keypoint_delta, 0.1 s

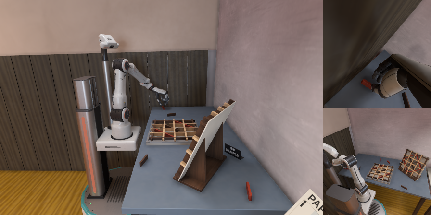R 1 496 1754, 16 99 3, 97 -16 18, 13, tips 22 49 177, 34 83 178, 8 84 178, -14 58 94, -30 56 85. Base. Camera 554, -1 29 96, 100 3 0

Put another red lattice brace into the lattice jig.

R500515500496501499505500500t500499500i500499500m500499500r500500499l500500500 B500500500
